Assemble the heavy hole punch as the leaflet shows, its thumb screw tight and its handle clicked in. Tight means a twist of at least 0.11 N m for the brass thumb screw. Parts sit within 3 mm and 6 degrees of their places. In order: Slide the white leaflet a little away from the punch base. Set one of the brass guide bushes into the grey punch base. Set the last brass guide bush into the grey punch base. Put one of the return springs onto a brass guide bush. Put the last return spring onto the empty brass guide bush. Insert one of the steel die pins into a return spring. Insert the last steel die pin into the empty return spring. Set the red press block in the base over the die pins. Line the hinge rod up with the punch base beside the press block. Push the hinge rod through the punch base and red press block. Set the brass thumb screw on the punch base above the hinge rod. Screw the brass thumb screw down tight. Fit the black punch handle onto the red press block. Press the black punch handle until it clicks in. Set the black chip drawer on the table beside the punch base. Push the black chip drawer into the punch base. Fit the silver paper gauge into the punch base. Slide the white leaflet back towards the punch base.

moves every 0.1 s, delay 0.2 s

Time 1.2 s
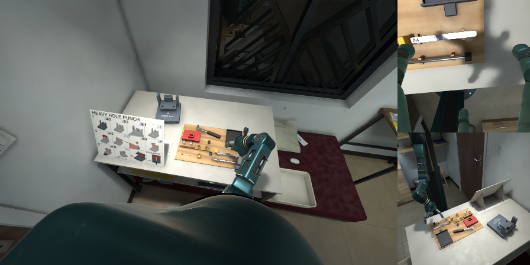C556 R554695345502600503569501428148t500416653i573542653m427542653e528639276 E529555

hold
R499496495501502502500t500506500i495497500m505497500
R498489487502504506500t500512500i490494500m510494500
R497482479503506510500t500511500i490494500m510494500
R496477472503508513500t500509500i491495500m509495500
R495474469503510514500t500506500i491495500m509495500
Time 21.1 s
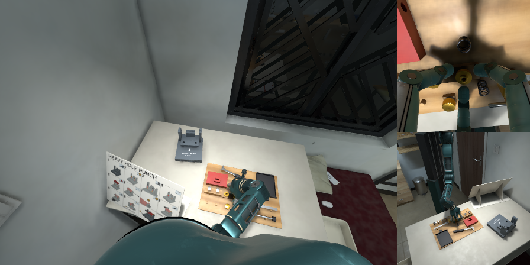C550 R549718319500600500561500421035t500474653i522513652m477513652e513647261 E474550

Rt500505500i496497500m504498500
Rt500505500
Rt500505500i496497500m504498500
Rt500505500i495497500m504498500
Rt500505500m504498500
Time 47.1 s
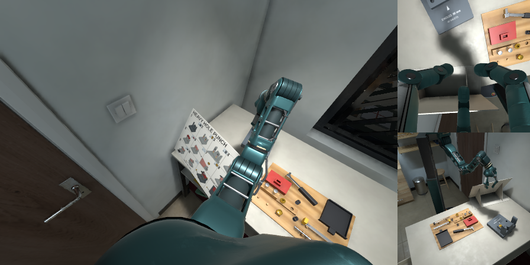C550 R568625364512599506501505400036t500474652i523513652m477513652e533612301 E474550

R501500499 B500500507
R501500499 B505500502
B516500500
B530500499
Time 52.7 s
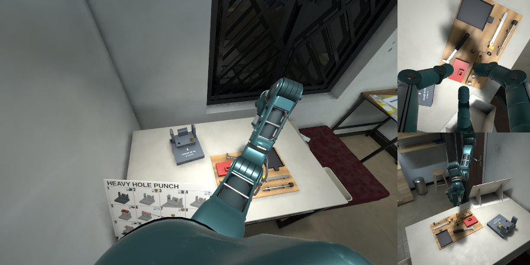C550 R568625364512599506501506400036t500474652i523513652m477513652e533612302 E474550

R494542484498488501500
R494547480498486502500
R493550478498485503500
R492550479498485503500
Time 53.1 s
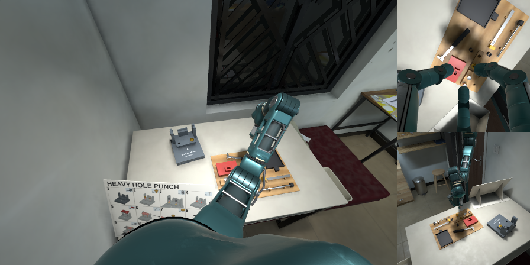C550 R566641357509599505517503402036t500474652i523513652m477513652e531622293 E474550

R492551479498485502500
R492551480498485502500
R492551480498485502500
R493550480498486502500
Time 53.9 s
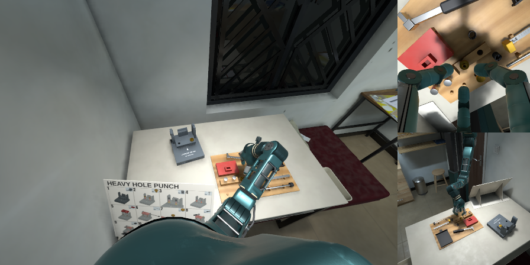C550 R559684340501600501557500418036t500474652i523513652m477513652e525637276 E474550

R497516493
hold
R500500500500500500500
hold
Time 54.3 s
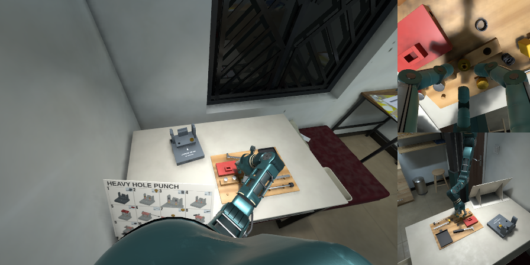C550 R557692336500600501564500423036t500474652i523513652m477513652e524639274 E474550

R500501501
R500509501
R500518500499499500500
R500523500
R501521501
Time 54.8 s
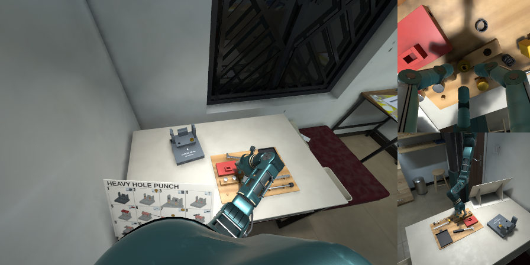C550 R557695337500600500564500423036t500474652i523513652m477513652e524638274 E474550

R501513500
hold
hold
hold
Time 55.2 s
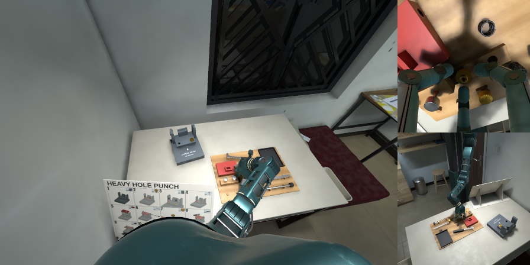C550 R558702337500600499564500423036t500474652i523513652m477513652e525638275 E474550

R499500500t500505500i496497500m504498500
hold
Rt500505500i495497500
Rt500505500i495497500m504498500
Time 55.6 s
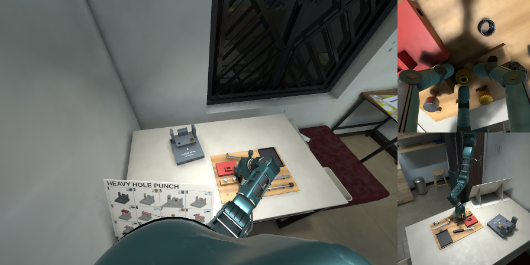C550 R558702337500600500564500423030t500477652i520512653m480512652e524638275 E474550

Rt500505500i495497500m504498500
Rt500505500i495497500
Rt500501500i499500500m504498500
Rt500504498i494496497m505497498
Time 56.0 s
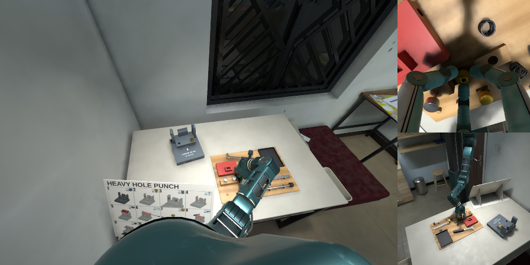C550 R558702337500600500564500423022t500482653i516509653m483510652e524638275 E474550

Rt500509495i487493493m511493494
Rt500512494i485491491m514492492
Rt500509496i488493494m511494494
hold
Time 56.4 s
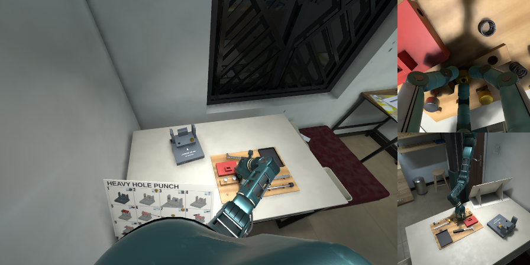C550 R558702337500600500564500423019t500483652i515509652m484509652e524638275 E474550

hold
R500488500i489494494
R501476503
R503468515499502500500
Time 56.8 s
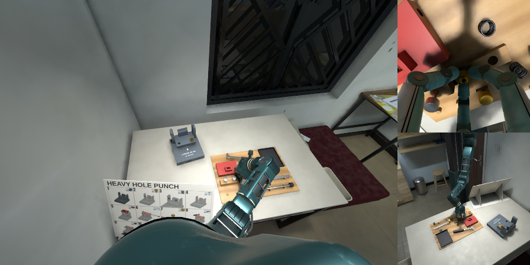C550 R558700337500600499564500423019t500483652i515509652m484509652e524638275 E474550

R506465527498503500500
R507463536498503500500
R505462539498504500500
R498462538497504499500
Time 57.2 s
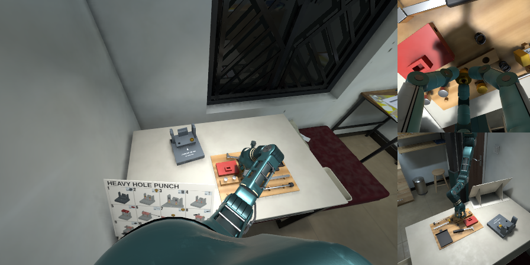C550 R560686347500600498562498421019t500483652i515508652m483510652e529632283 E474550

R491461537497504499500
R485461536498504499500
R480463535498504499500
R472468533498504498500
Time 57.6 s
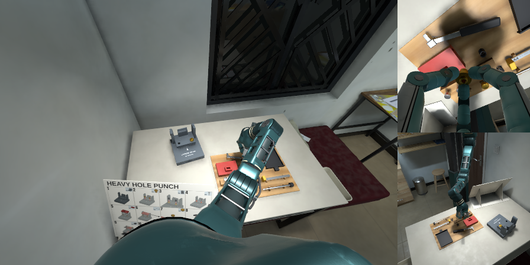C550 R557669362501600493557494418019t500483652i515508652m484510652e530619297 E474550

R465472531498505498500
R458478527498505498500
R454484524499505499500
R451491520499505499500
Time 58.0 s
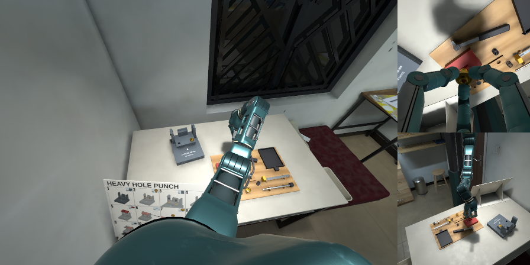C550 R543657375503599490551490414019t500483652i515508652m484510652e523611307 E474550

R448497516500505499500
R447504512500504499500
R447510509501504499500t500508497i489495495m512493494
R448515506502504499500
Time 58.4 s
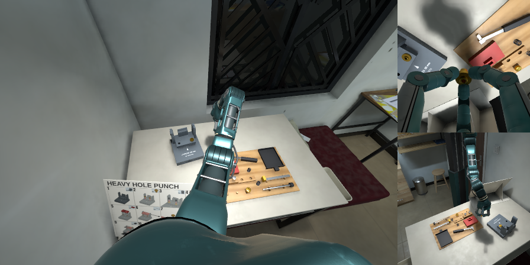C550 R521656383503599489545489411019t500483652i515508652m484510652e511611311 E474550

R449518504502504500500
R450522502502503500500
R451524502503503500500
R453528502503503501500
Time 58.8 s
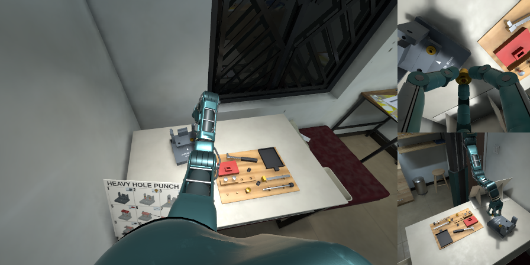C550 R500663385503600491540490409019t500483652i515509652m484509652e499617310 E474550

R455530503504503501500
R458532505504503502500t500508496i488494494m512492493
R461532506505502502500t500510495i487493493m514491492
R469527507504502502500t500511495i485493492m515490491
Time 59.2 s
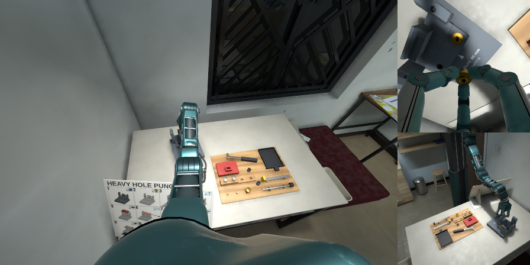C550 R480676387502600495535495407019t500483652i515509652m484509652e489620307 E474550

R478521506503501501500t500512494i484492491m516490490
R488511504503501501500i484492491
Ri485492492
R500500500t500509496i487494494m513492493
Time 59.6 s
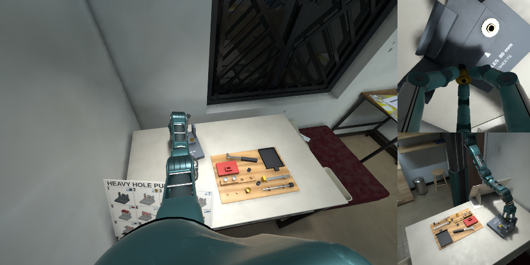C550 R470685389500600500534500406018t500484652i515508652m484509652e485619308 E474550

Rt500507497i489495495m511493494
Ri489495495m511493494
R501501501i489495495m511493494
R501505501499500500500i489495495m511493494
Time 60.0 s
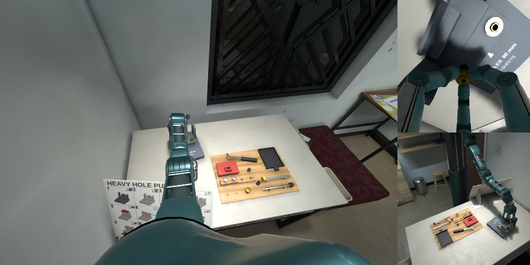C550 R470685390500600501533501406019t500483652i515509652m484509652e485619307 E474550

R502508502i489495495m511493494
R501507501499500500500i489495495m511493494
R501505500i489495495m511493494
R500503500i489495495m511493494
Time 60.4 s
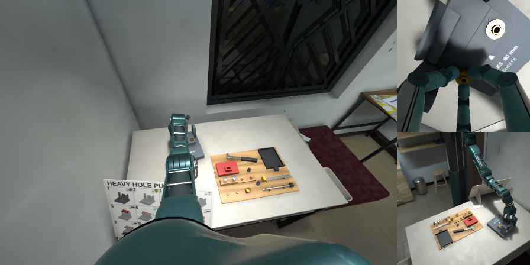C550 R471688390500600499533499406019t500483652i515509652m484509652e485617309 E474550

R500503500i489495495m511493494
Ri489495495m511493494
R500501500i489495495m511493494
Ri489495495m511493494
